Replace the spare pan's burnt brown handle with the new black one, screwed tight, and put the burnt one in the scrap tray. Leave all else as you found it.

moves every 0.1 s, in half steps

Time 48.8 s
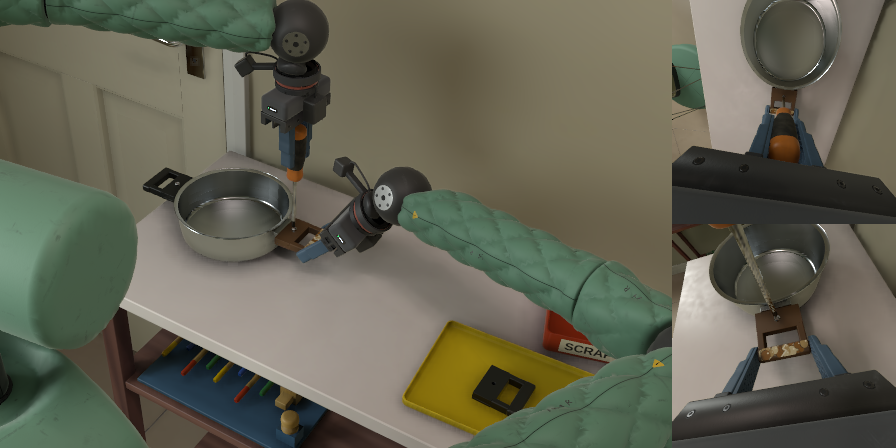C538 R503735529441573534550500587066e607674408 L495696534500600500567500574028e369627526

L503494497500610500500
L501496496500612500500
L499496496500614500500e513508504
L499498496500612500500
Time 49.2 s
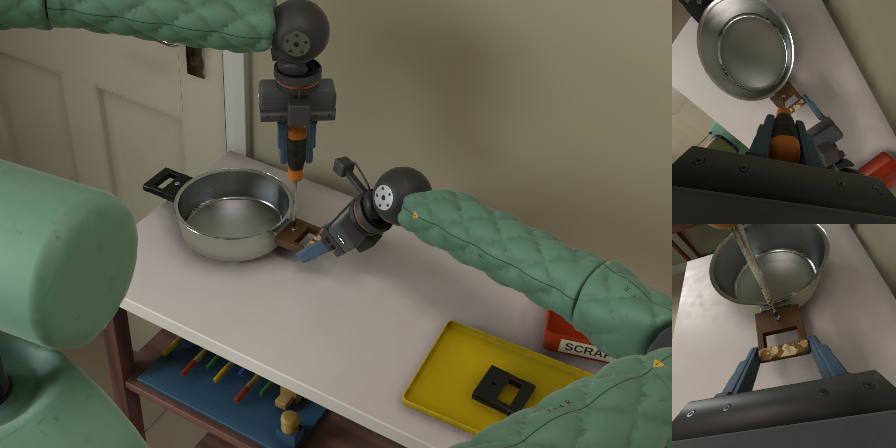C538 R503735529441573534550500587066e607674408 L495696534500600500600500501028e369629526

L499496496500614500500e516504503
L499498496500606500500
L501502496500584500500e518484497
L501510496500548500500e523458489
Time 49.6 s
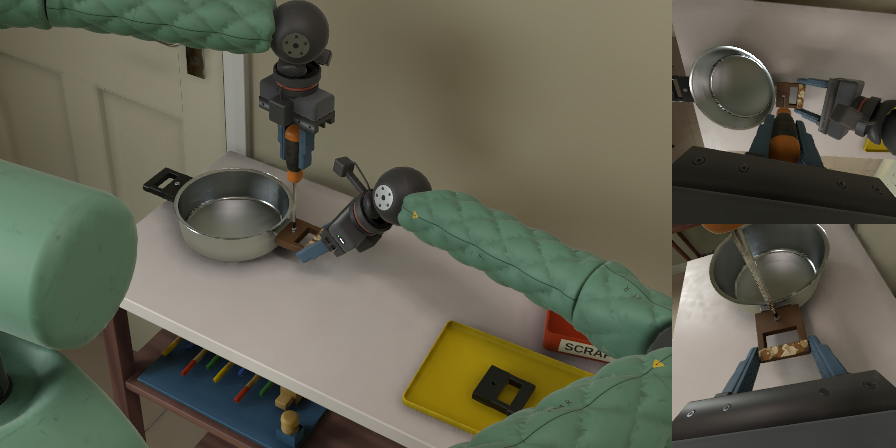C538 R503735529441573534550500587066e607674408 L495697534500600500574500433028e369627526

L501506496502490501500e527446483
L501504496502440501500
L503504499500412500500
L502504501500398500500
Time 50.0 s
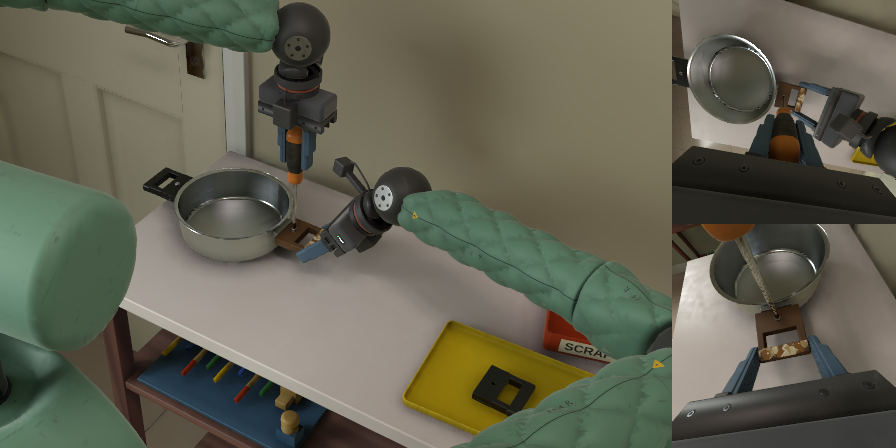C538 R503735529441573534550500587066e607674408 L495697534499600500591501458028e372616522

L498504499501390498500e518484496
L497504501501388498500
L499504502500388500500
L501504498502392501500e522494499
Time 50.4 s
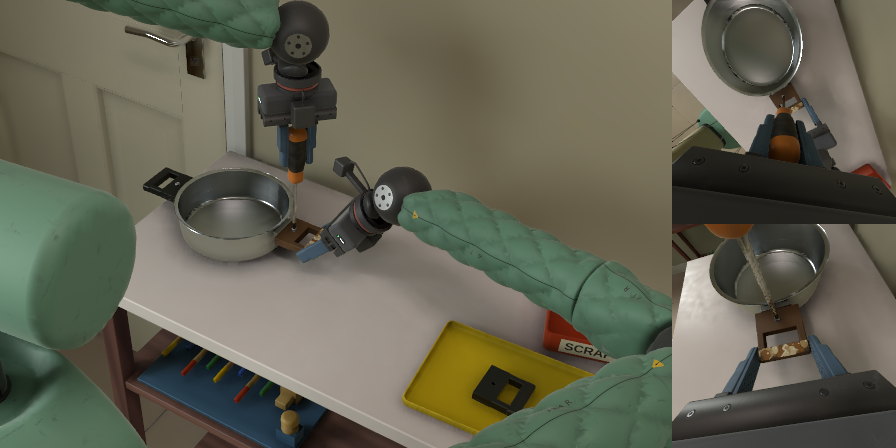C538 R503735529441573534550500587066e607674408 L495697534500600499593501538028e373610519

L499504496504396501500
L498504499502394501500
L497502501500392500500e524480491
L499504497502386501500
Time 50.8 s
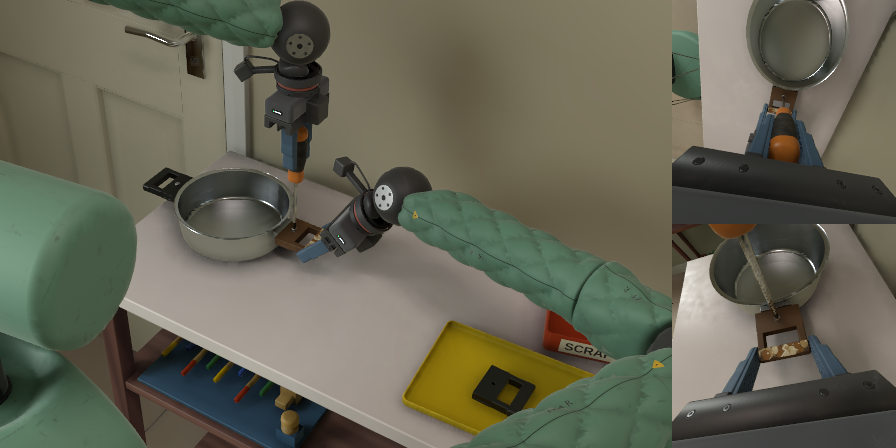C538 R503735529441573534550500587066e607675408 L495697534500600499540501591028e375605517

L497504497502384501500e523484493
L497504497502384501500e516498501
L496504499500382500500e512510508
L496502499500386500500e514510509
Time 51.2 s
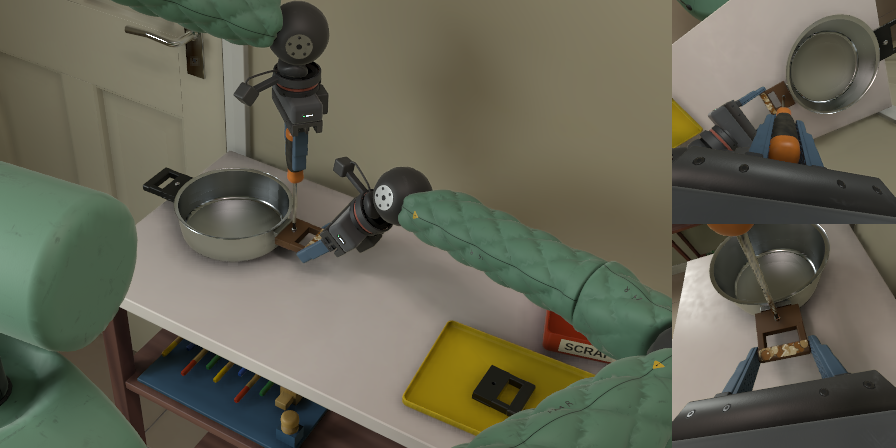C538 R503735529441573534550500587066e607674408 L495697534500600500458500591028e376601514

L496502499500390500500e512512508
L497502495502390501500e515512507
L497502495502390501500e515510507
L497502497500390500500e514510509
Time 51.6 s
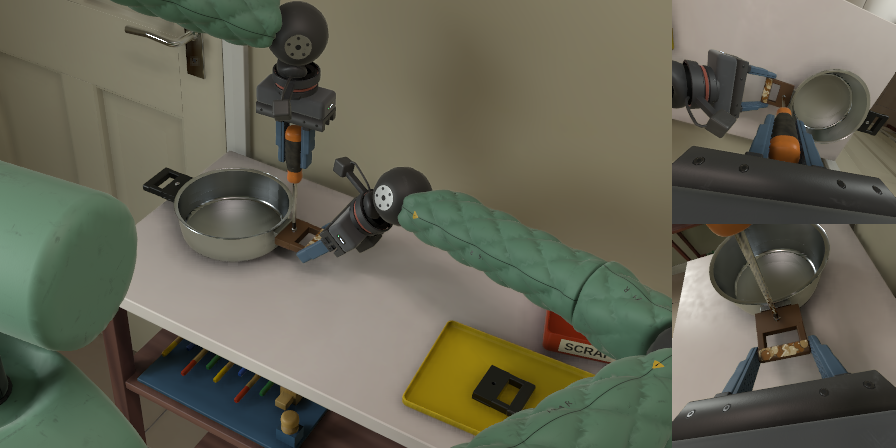C538 R503735529441573534550500587066e607675408 L495697534500600501406500533028e376600514

L497502497500390500500e514512509
L497502495500392500500e516514509
L499502496500390500500e516514509
L499502496500390500500e516514509
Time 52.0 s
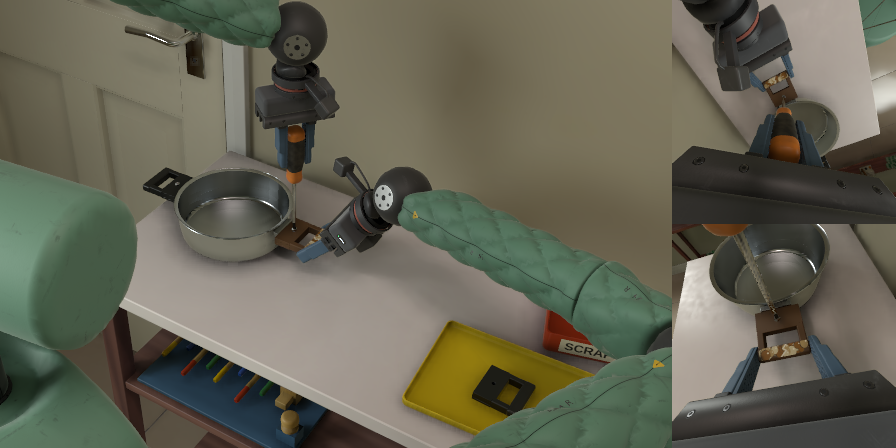C538 R503735529441573534550500587066e607674408 L494697534500600500411500455028e376600514

L499502496500418500500e516514509
L499502496500462500500
hold
hold
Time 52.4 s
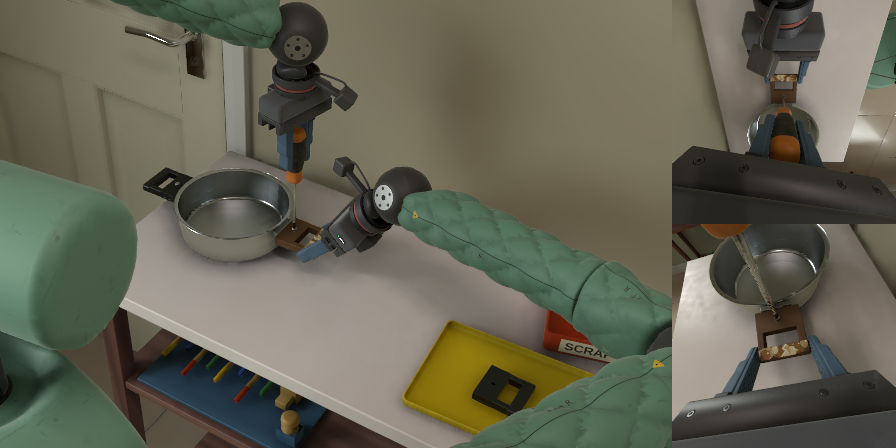C538 R503735529441573534550500587066e607674408 L495697533500600501432500426028e376600514

L498496499498480499500e514514509
L498492499498474499500e511514510
L499490497500524500500e507528517
L499492497500584500500e502544526
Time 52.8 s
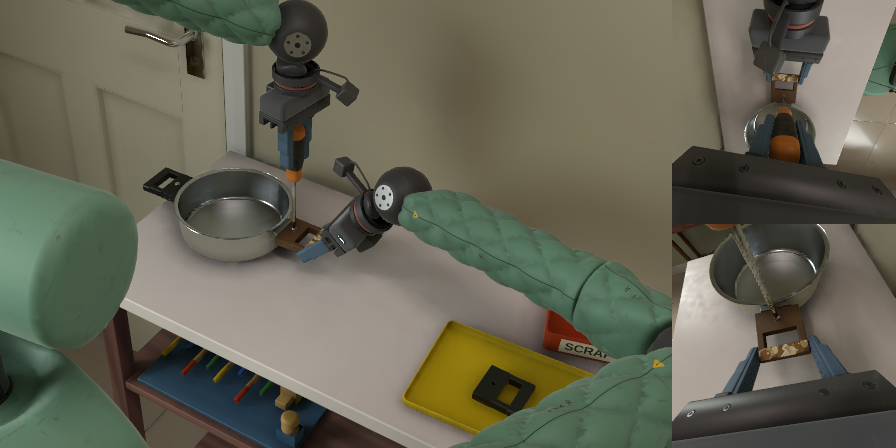C538 R503735529441573534550500587066e607674408 L494696534500600500433500426028e375601515

L499496497500610500500e501554530
L498496499500612500500
L500498500500612500500e504548525
L503498499499614502500
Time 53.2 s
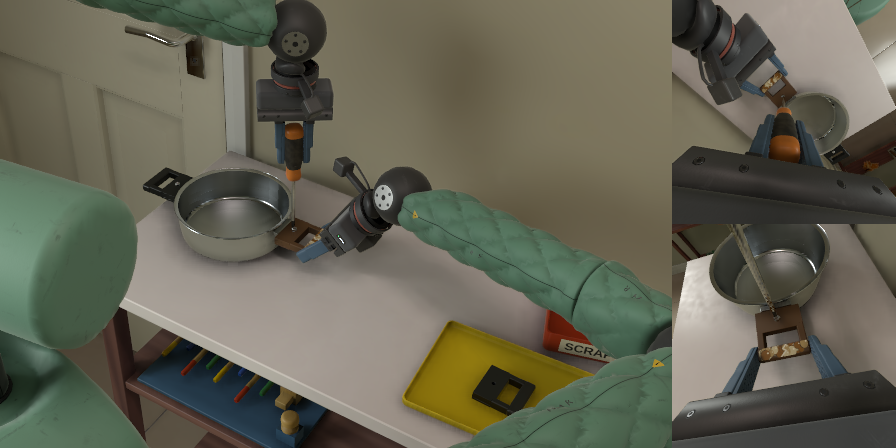C538 R503735529441573534550500587066e607674408 L494696534500600500400500500028e372610519

L503498499499610502500e508544521
L501496498500610500500
L501496498500612500500e504544520
L501496496500614500500
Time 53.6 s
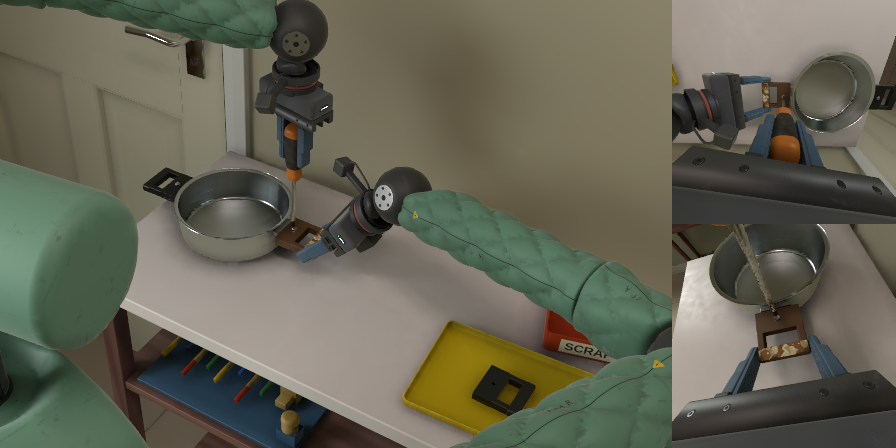C538 R503735529441573534550500587066e607674408 L495696534500600500432500574028e370617522

L501498498500612500500e511540518
L501496496500612500500
L501496496500612500500e512536515
L501496498500612500500
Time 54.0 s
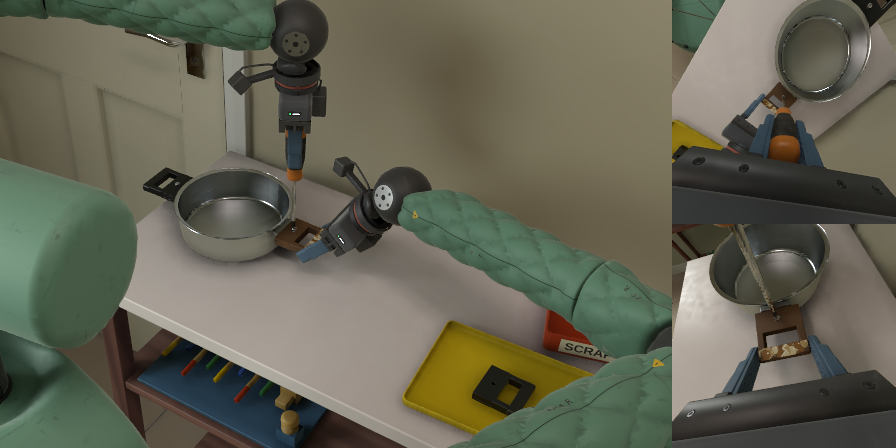C538 R503735529441573534550500587066e607674408 L495696534500600500510500599028e369623525

L503498497499612502500e512536515
L501496496500612500500
L501498496500612500500
L501496496500612500500
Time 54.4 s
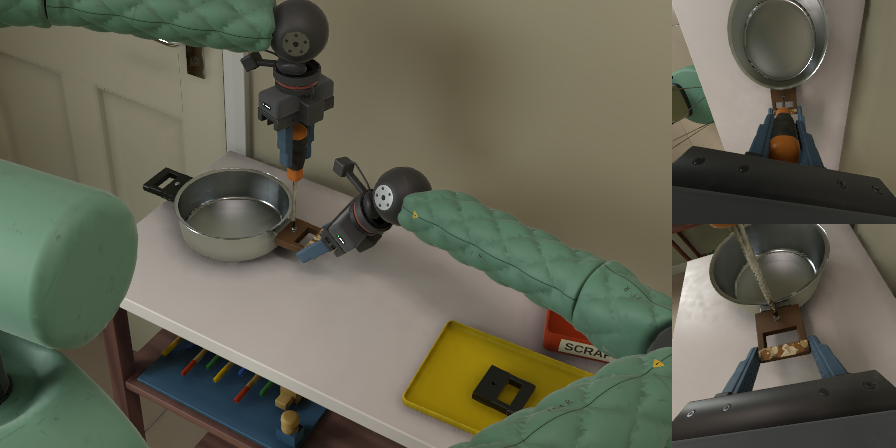C538 R503735529441573534550500587066e607674408 L495696534500600500581500559028e369628526

L501496496500612500500
L501496496500614500500e513506504
L499496496500612500500
L500496494500610500500e514504502
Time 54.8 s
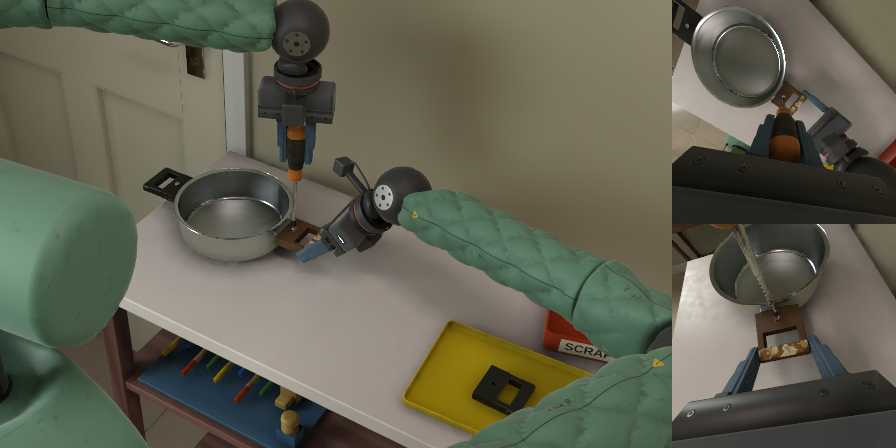C538 R503734529441573534550500587066e607674408 L495696534500600500598500480028e369629526

L499500496500608500500
L501504496500582500500e518486497
L501508496500546500500e523456489
L501504496502490501500e524448485
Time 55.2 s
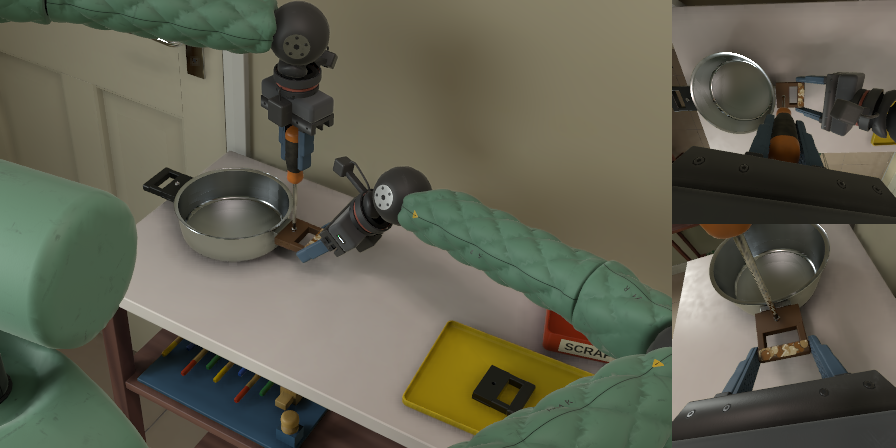C538 R503735529441573534550500587066e607674408 L495697534500600500569500428028e370623525

L501504498500440500500
L502504501500412500500
L500504500500398500500
L499504497503388499500
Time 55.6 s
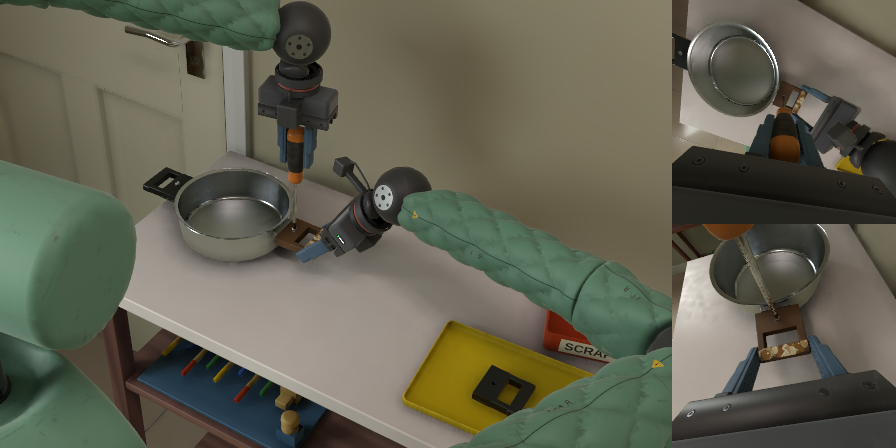C538 R503735529441573534550500587066e607674408 L495697534499600500597501476028e372615521

L499504497503384499500e520478492
L499504502500388500500
L500504500500392500500e518498502
L501504498502396501500
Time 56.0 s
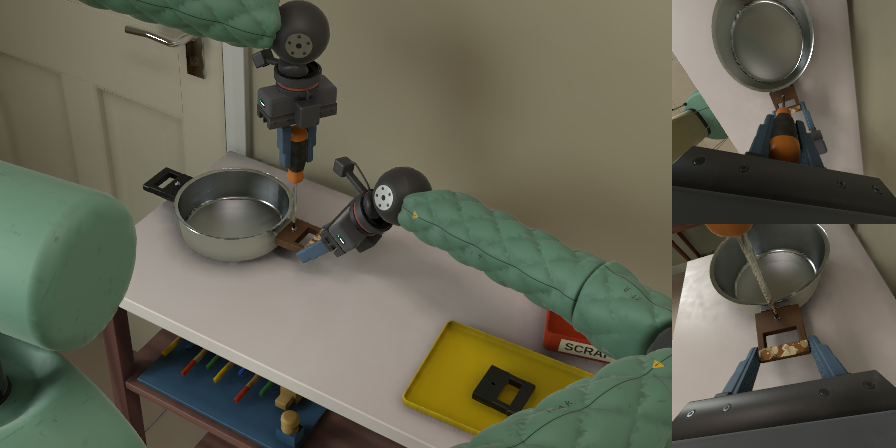C538 R503735529441573534550500587066e607674408 L495697534500600500584501554028e373609519

L498504499502394501500
L497504501500390500500e524480491
L498504499502384501500
L497504497502384501500e523484493
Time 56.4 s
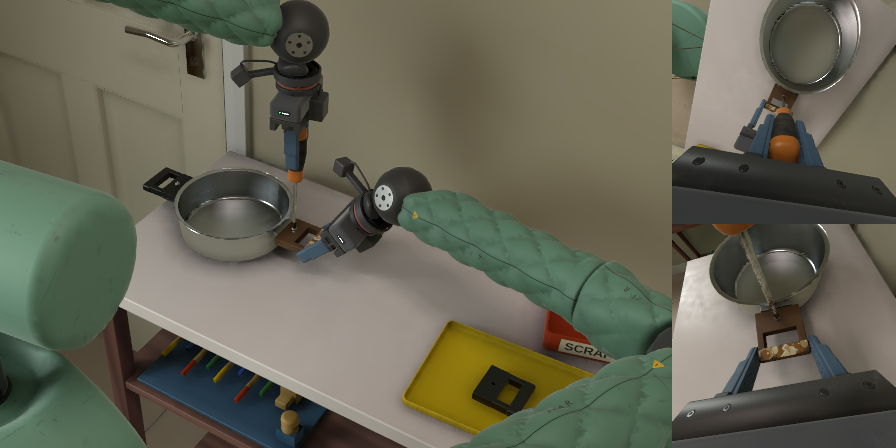C538 R503735529441573534550500587066e607675408 L495697534500600499530501596028e376602515

L497504497502386501500e516500501
L497504497502386501500e515508507
L497504497502386501500e515510507
L496504499500388500500e515510507
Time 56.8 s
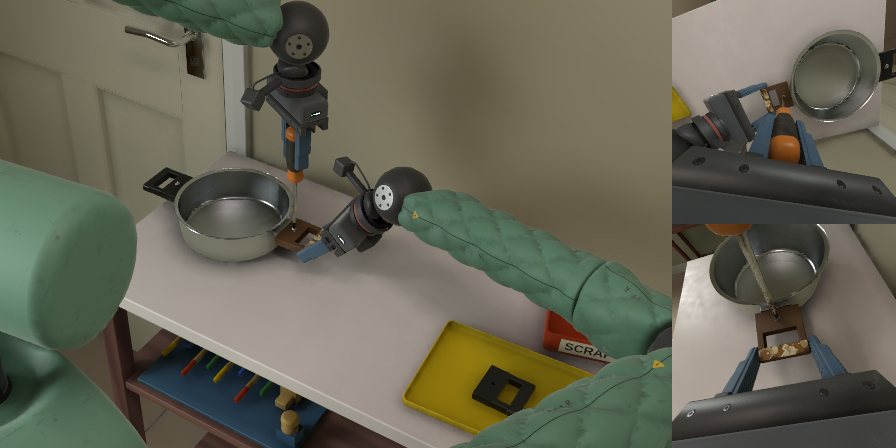C538 R503735529441573534550500587066e607674408 L495697534500600500441500580028e376600514

L497504497500390500500e514512509
L497504497500390500500e514512509
L497504497500390500500e514512509
L497504497500390500500e514514509
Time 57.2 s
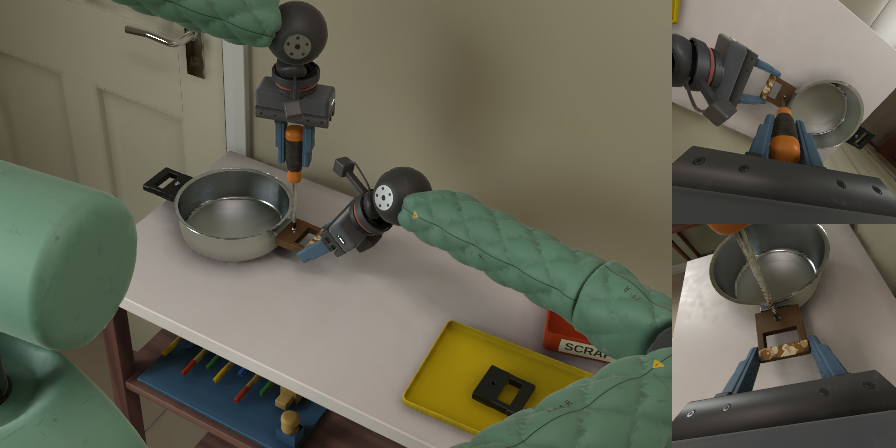C538 R503735529441573534550500587066e607674408 L494697534500600500401500513028e376600514

L497504495500390500500e516514509
L499504496500390500500e516514509
L499504496500392500500e518514510
L499504496500420500500e515516511
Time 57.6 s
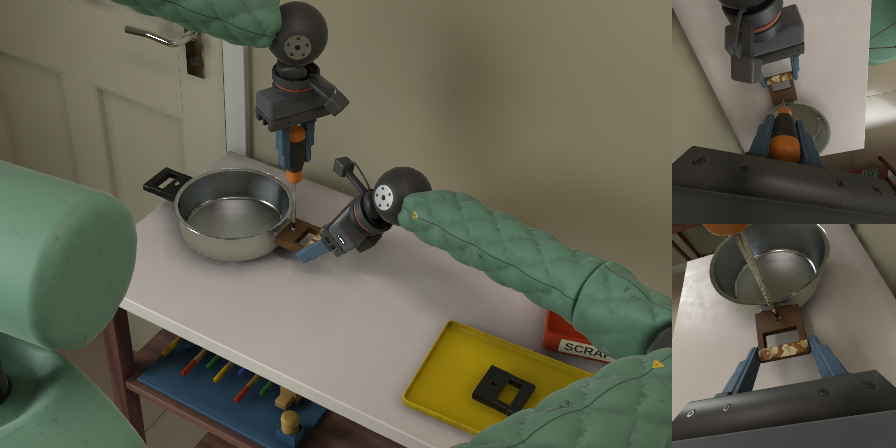C538 R503735529441573534550500587066e607674408 L494697534500600501422500438028e376600514

L499504496500462500500
hold
hold
L498496499498482499500e512512508
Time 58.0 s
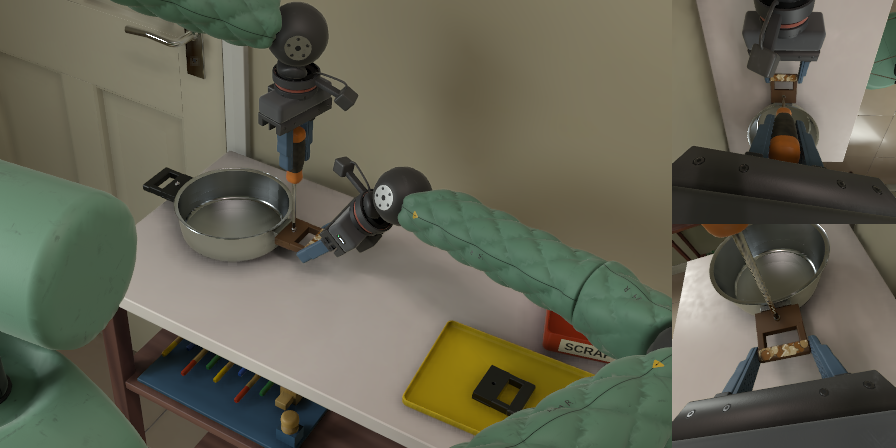C538 R503735529441573534550500587066e607674408 L495697533500600501433500426028e376600514

L498490499498476499500e510512508
L499490497500524500500e505528516
L499492497500584500500e500544525
L499496497500610500500e499552529
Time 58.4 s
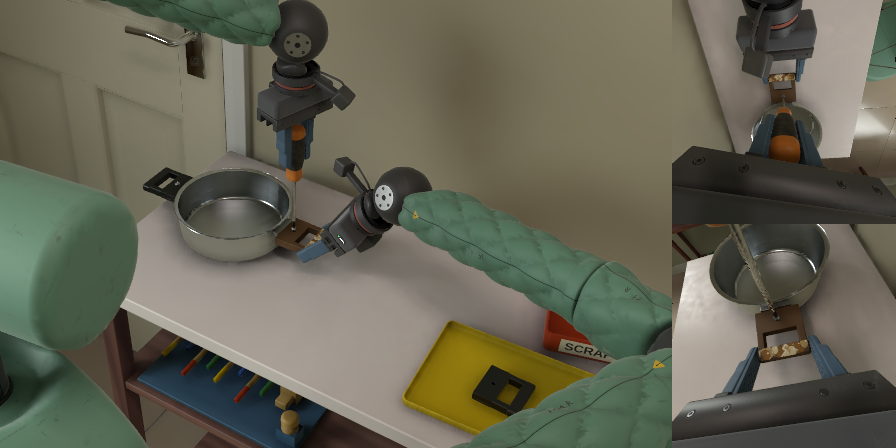C538 R503735529441573534550500587066e607674408 L494696534500600500420500441028e374604516

L499496497500612500500
L498496499500612500500e502550526
L503496499499614502500
L503498499499614502500e510544522
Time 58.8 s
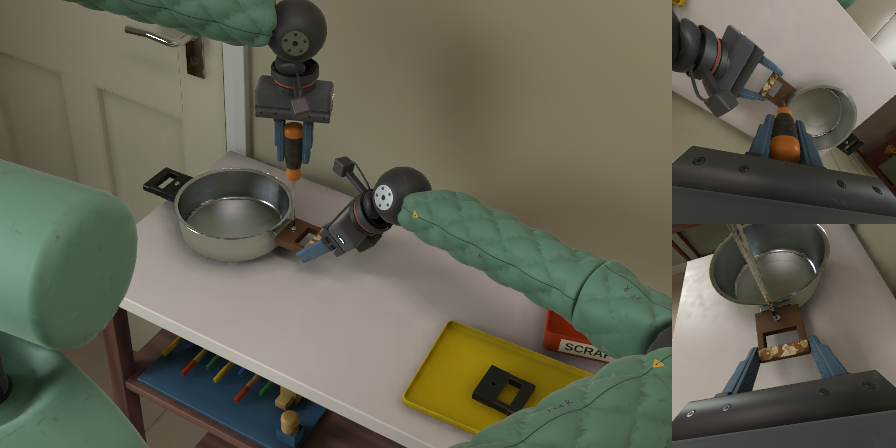C538 R503735529441573534550500587066e607674408 L494696534500600500402500521028e371612520

L501498498500610500500
L501496498500612500500e506544521
L501496498500614500500
L503498499499610502500e513538517
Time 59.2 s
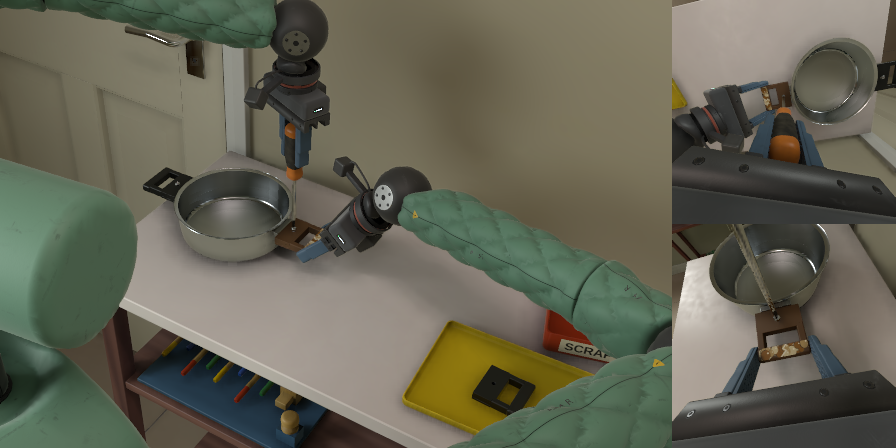C538 R503734529441573534550500587066e607674408 L494695534500600500441500581028e370619523

L501498496500612500500
L501498496500610500500e510538516
L501496498500612500500
L503496497499614502500e514536515
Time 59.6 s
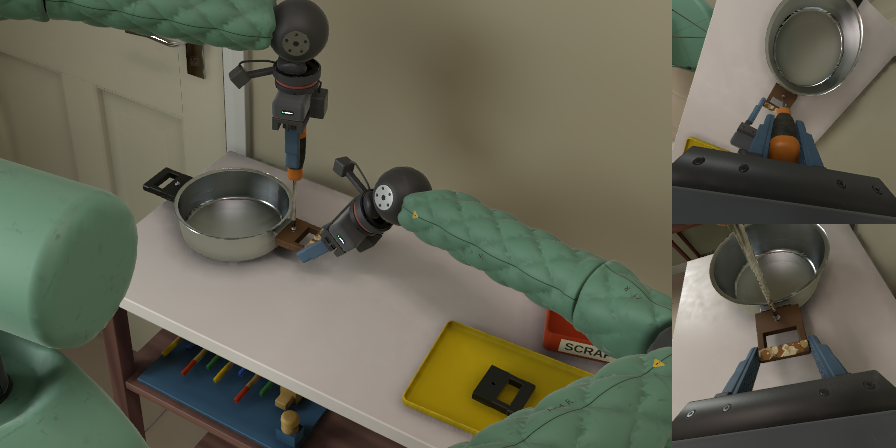C538 R503734529441573534550500587066e607674408 L495696534500600500530500595028e369625525

L501496496500614500500
L501498496500610500500
L501496496500610500500
L502496494500614500500
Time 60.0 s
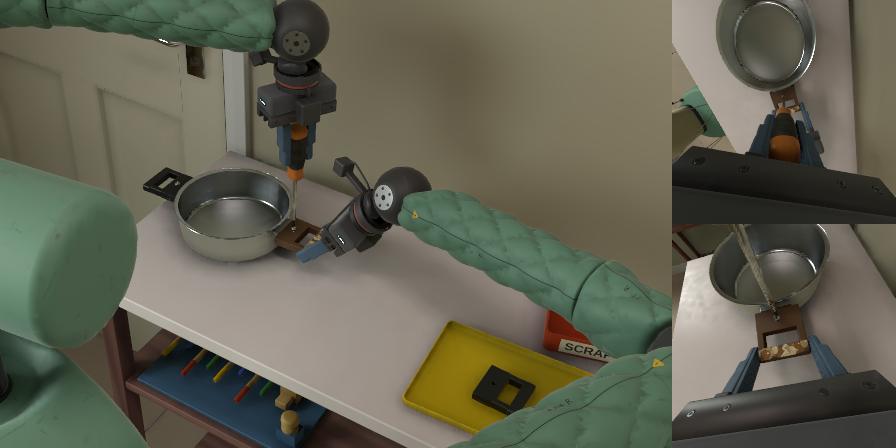C538 R503735529441573534550500587066e607674408 L495696534500600500591500541028e369628526

L502496494500612500500e514504502
L499496496500610500500
L499496496500612500500
L499498496500608500500e514502502
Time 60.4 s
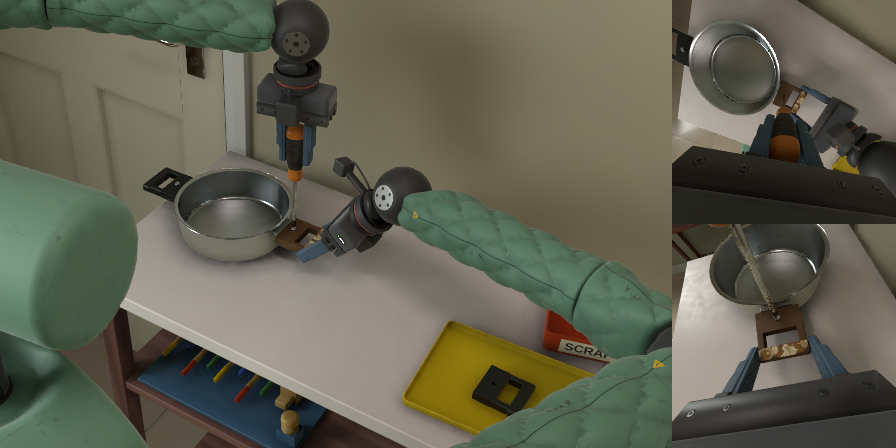C538 R503735529441573534550500587066e607674408 L495696534500600500592500460028e369629526

L499504496500582500500e518480496
L501508498500546500500e523460489
L501506498500490500500e525454487
L503504497502440501500
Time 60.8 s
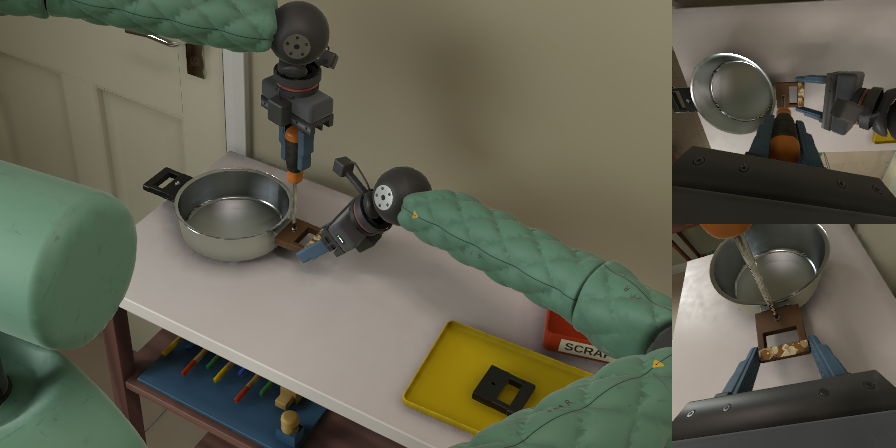C538 R503734529441573534550500587066e607674408 L495697534500600500573500432028e370620524

L503504499502412501500
L502504501500398500500
L498504499501388498500e517484493
L498502499503386499500
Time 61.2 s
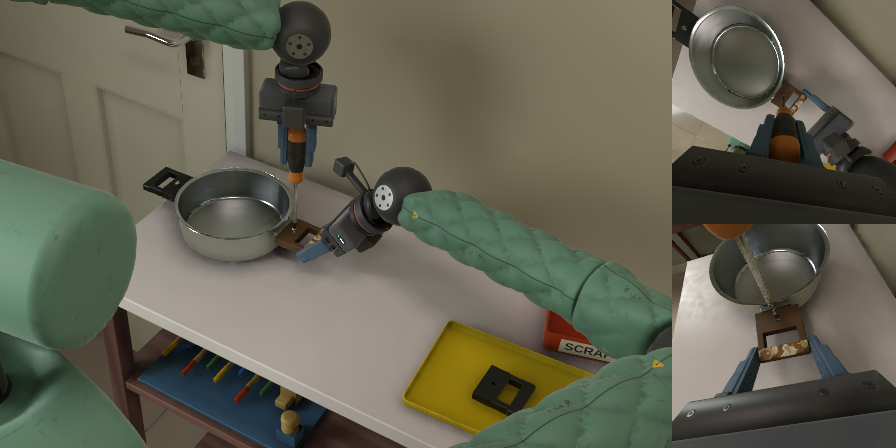C538 R503735529441573534550500587066e607675408 L495697534499600500600500497028e372613521

L500504500502388501500e521482494
L499504502500392500500e521496501
L498504499500398500500
L499504497502396501500e521486494
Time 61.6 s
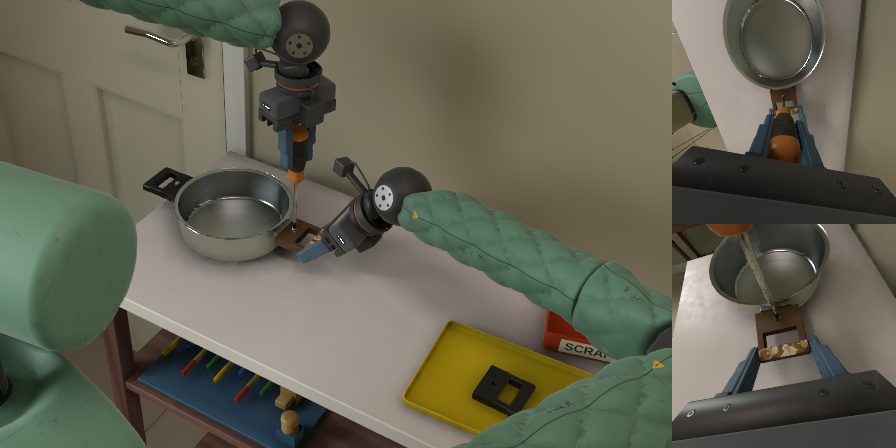C538 R503735529441573534550500587066e607675408 L495697534500600499572501570028e374608518

L499502497502392501500
L499502497502388501500
L499502497502386501500e523482493
L497502497502384501500e516498501
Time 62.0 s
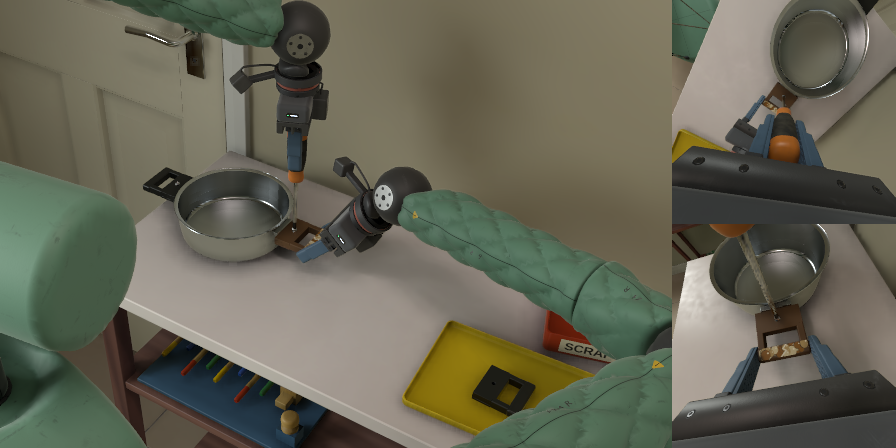C538 R503735529441573534550500587066e607675408 L495697534499600500500500600028e376601515

L496502501500384500500e513508506
L496502499500386500500e512510508
L496502499500384500500e512510508
L497502495502386501500e513510506
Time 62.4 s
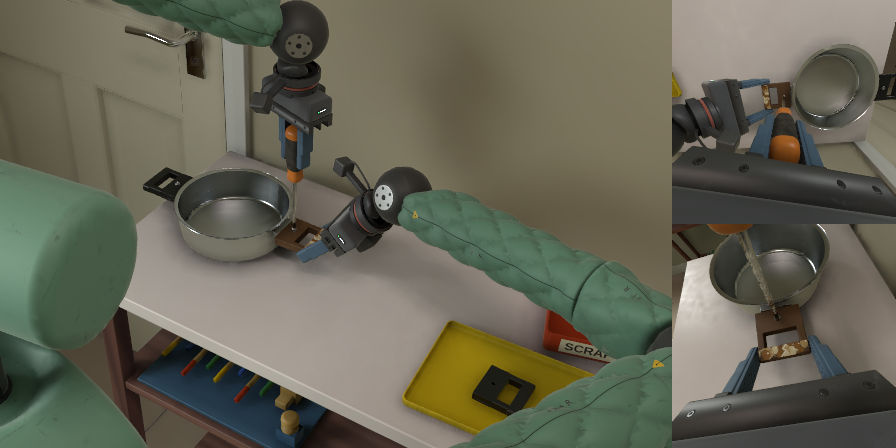C538 R503735529441573534550500587066e607674408 L495697534500600500425500566028e376600514

L497502495502386501500e515512507
L497502497500390500500e514512509
L499502496500392500500e514512509
L497502495500392500500e516512509
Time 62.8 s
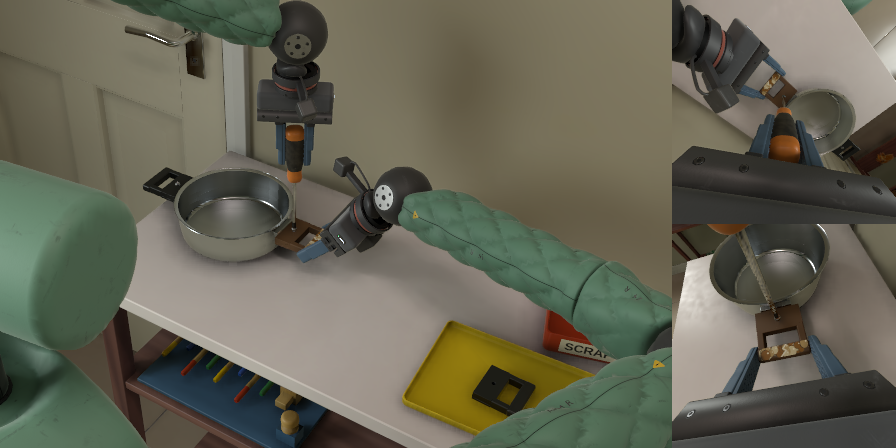C538 R503735529441573534550500587066e607674408 L495697534500600500400500492028e376600514

L499502496500390500500e514512509
L499502496500390500500e513514511
L499502496500422500500
L499502496500464500500
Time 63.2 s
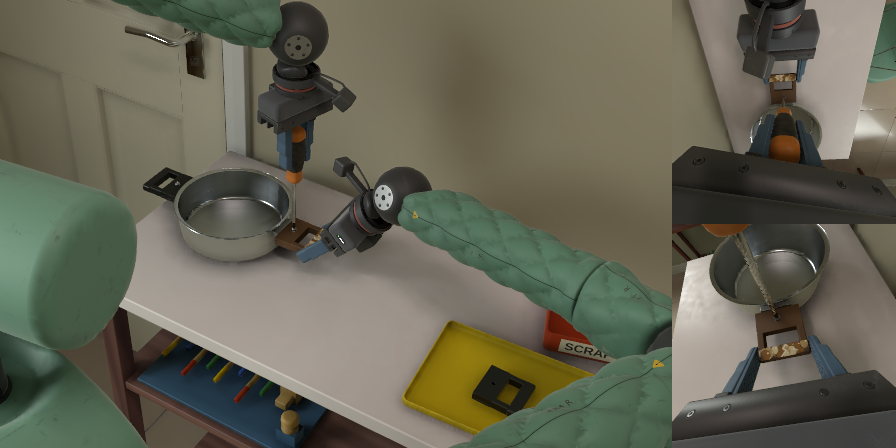C538 R503735529441573534550500587066e607674408 L495697534500600500430500428028e376600514

Le513518511
hold
hold
R499496497500500500527 L499492497
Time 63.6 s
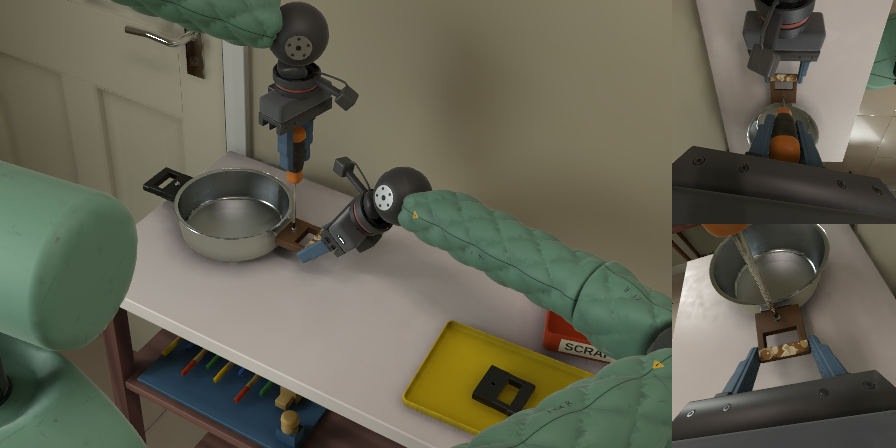C538 R503735529441573534550500587066e607675408 L495697534499600501433500426028e376600514

L498480499
L491460503
L479446508
L458458520
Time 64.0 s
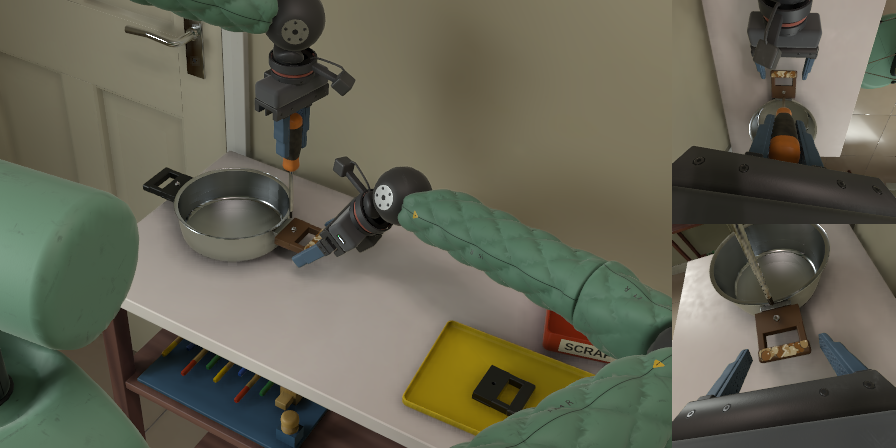C538 R503734529441573534550500587093e607674408 L492690535500600500433500425028e372598512

R501496498 L436478534
R508488496499500497500e499496504 L425488543e443528506
R511476493496500492500 L423490542
R498466499485500474500 L424490540
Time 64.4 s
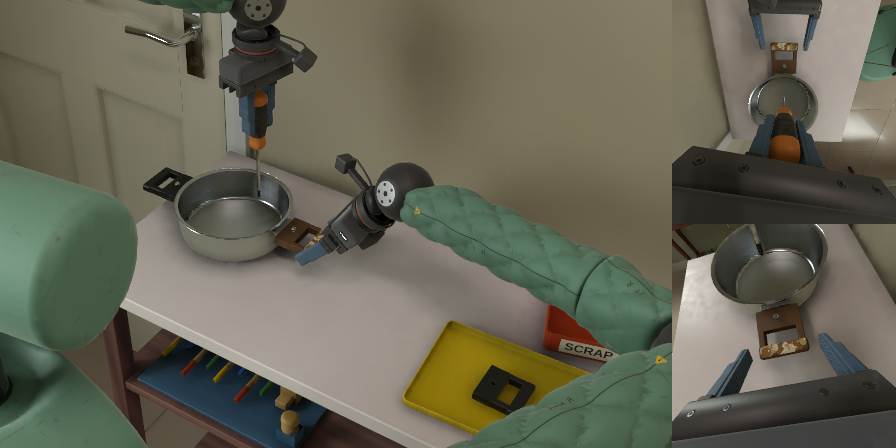C538 R504732529443575533550500587093e607671408 L477687544500600500433500425028e358601511

R481464506475500456500 L427488537
R468462513470500446500 L426490539
R468466515470500446500e393390606 L431492536e461528504
R472466516471500448500 L443492532
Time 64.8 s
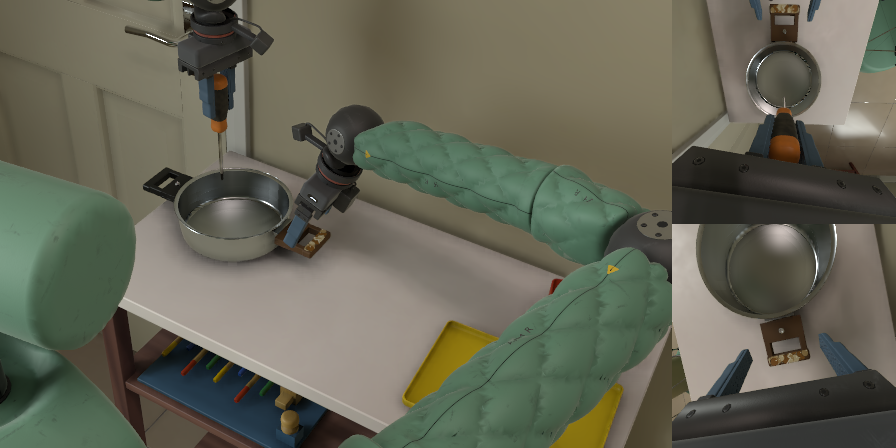C538 R499725532473595515550500587093e591646426 L462685552500600500433500425028e344605509

R477468511475500454500 L456494523
R485476506482500467500 L475492513
R491482501488500479500 L485492506
R498492499495500490500 L494494500
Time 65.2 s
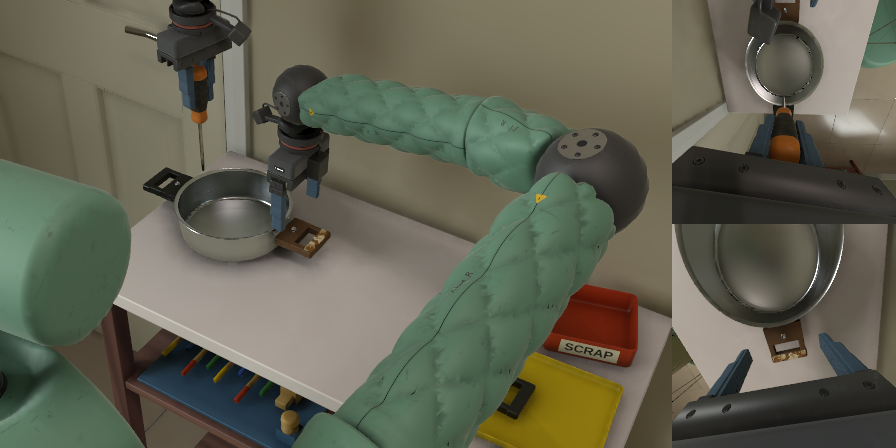C538 R495721534498600501550500586093e575634438 L455685557500600500433500425028e340606508

R499496497
hold
hold
hold
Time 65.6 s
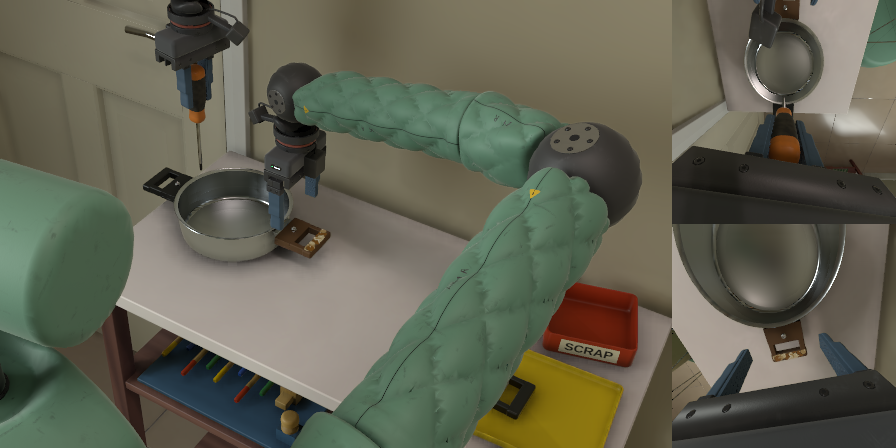C538 R495721534500600500550500587093e573633439 L454685557499600500433500425028e339606508

hold
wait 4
L501496496
R501498498 L503496497
hold
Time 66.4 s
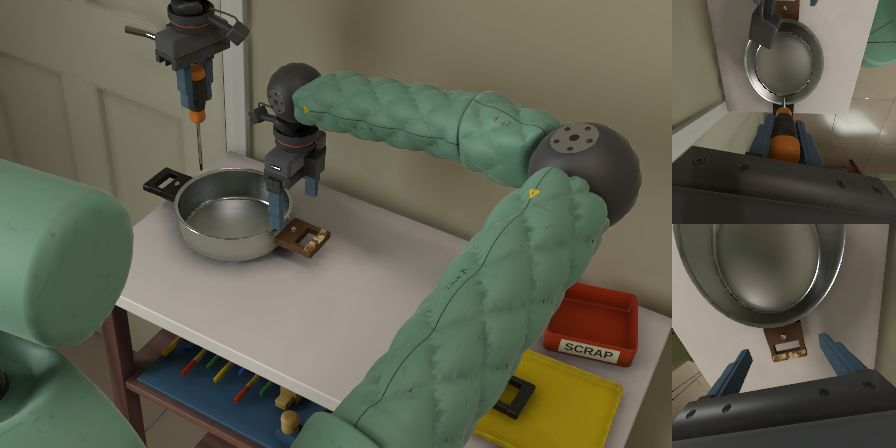C538 R495721534500600500550500587093e573633439 L454685557500600500433500425028e339606508

R503498497
hold
hold
R499506497500500500460
